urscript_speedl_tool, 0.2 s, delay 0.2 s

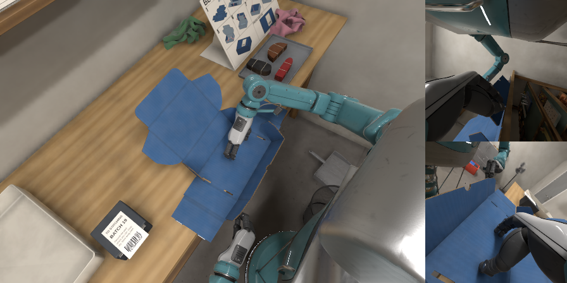R 30 761 408, -1 100 0, -59 -1 -81, 73, tips 15 2 124, 21 91 125, 4 89 125. L 19 756 159, -6 61 79, -61 61 -51, 0, tips 15 -40 124, 21 -55 125, 4 -55 125. Base. Camera 1628, -7 87 49, 100 8 0

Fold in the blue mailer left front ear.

speedl(in_tool([0.000, 0.000, 0.000, 0.00, 0.00, 0.00]), a=5) # right
rq_move(66) # right
set_thumb([0.000, 0.000, 0.000]) # right
set_index([0.000, 0.000, 0.000]) # right
set_middle([0.000, 0.000, 0.000]) # right
speedl(in_tool([-0.099, -0.018, 0.043, -0.11, 0.48, -0.40]), a=5) # left
rq_move(254) # left
set_thumb([0.000, 0.000, 0.000]) # left
set_index([0.000, 0.000, 0.000]) # left
set_middle([-0.002, 0.007, 0.002]) # left
set_base([0.000, 0.000, 0.00])
